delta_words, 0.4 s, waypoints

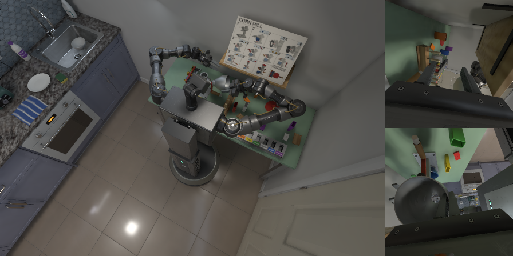R 166 1207 783, -73 63 26, -28 6 -96, 4. L 142 1279 1046, 84 25 -49, 17 -96 -20, 59. Base. Camera 1489, -4 92 38, 100 5 0

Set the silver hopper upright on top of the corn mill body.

R left 26 up 56 near 13 tipaway 8 ccw 18 tipright 11 close 4 L near 1 B500500500
